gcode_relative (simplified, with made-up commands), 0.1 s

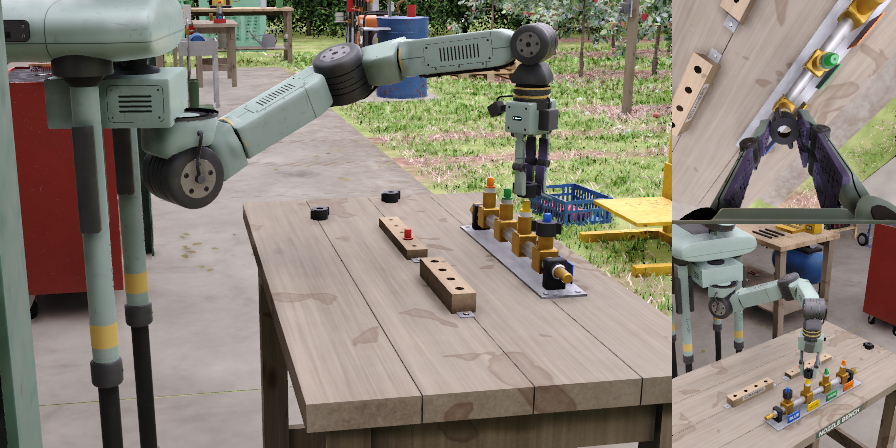R 835 29 156, 0 0 -100, 70 71 0, 33. Base. Camera 473 -1619 518, 1 97 -26, 100 -1 -1

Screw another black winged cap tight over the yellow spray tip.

G91 G1 X0.0 Y-0.1 Z-4.5 A0.0 B0.0 C0.0 S24.1
